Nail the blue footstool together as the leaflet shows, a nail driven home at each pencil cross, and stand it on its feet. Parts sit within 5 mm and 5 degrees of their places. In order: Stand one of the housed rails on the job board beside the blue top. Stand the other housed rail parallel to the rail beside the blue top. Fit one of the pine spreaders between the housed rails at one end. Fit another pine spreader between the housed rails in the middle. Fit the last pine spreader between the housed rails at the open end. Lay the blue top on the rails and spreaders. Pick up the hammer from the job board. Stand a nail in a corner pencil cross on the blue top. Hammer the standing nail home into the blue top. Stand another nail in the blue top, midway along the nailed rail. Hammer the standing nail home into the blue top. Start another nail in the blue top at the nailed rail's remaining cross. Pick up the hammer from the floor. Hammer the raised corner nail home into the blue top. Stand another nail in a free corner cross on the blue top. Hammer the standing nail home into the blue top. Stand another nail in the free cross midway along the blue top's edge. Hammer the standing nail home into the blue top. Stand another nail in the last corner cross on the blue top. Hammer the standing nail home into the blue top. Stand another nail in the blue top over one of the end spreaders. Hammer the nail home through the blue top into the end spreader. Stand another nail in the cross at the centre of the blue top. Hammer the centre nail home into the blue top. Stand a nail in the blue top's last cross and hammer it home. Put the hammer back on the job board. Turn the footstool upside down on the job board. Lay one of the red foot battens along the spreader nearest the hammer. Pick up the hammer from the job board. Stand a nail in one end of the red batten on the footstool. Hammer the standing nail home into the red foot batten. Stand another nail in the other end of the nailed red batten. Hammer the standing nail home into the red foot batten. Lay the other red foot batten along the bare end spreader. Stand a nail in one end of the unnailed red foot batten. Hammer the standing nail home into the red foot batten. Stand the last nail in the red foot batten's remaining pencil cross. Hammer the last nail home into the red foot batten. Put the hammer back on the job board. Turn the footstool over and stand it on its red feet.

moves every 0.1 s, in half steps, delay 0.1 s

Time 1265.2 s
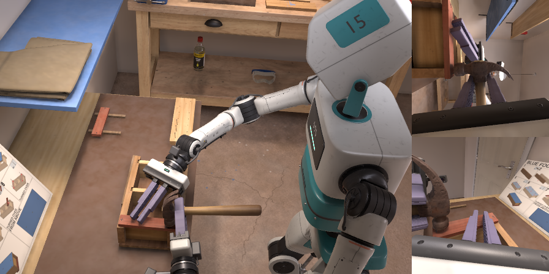C542 R467755443449533421416500554014e551739553 L498741448490493599486401492030e577750365

L505330477535500544500e490504509
L506440492511502513500
L493632517476500464500
L485730526453500439500e510496491
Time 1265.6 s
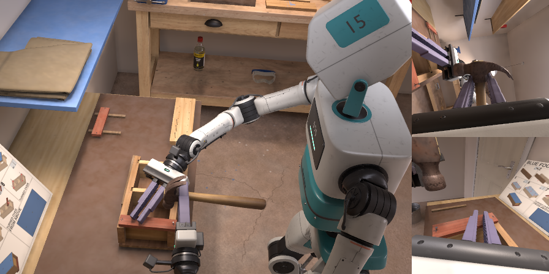C542 R467755443449533421416500554014e551739553 L498733447491487599493401487030e577750366

L497546503492500488500e505498494
L510356480528498542500e499502503
L512318477537500545500
L508446493509500514500
